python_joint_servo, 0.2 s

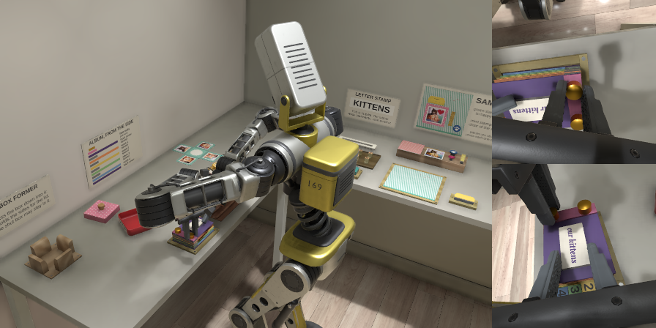R joints 73 14 -106 104 -111 20 0, 306 170 58, -8 82 -57, 100 9 0, 34. L joints 101 73 -123 140 -106 73 -126, 272 254 61, 1 0 -100, 26 97 0, 20. Torso joints 395. Base. Camera -529 1112 1007, 49 -71 -50, -81 -58 3
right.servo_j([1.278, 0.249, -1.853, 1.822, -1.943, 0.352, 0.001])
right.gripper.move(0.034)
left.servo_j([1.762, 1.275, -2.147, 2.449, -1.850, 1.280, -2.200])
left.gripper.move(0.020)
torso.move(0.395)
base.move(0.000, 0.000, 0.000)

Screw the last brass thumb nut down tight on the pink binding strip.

right.servo_j([1.273, 0.251, -1.846, 1.823, -1.946, 0.359, -0.006])
right.gripper.move(0.030)
left.servo_j([1.764, 1.272, -2.149, 2.445, -1.849, 1.275, -2.664])
left.gripper.move(0.014)
